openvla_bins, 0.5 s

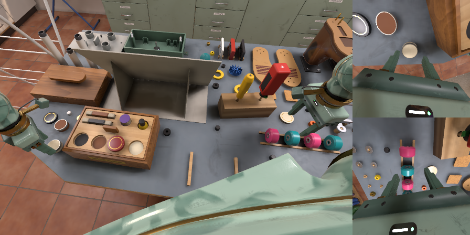R 385 15 530, 0 52 86, -12 -85 51, 66. L -427 88 558, 1 53 85, 67 62 -40, 60. Base. Head -20 59. Camera 572, 0 -52 -86

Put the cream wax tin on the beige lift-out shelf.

160 98 188 128 129 131 153 128 129 129 128 128 128 138 128 128 128 128 128
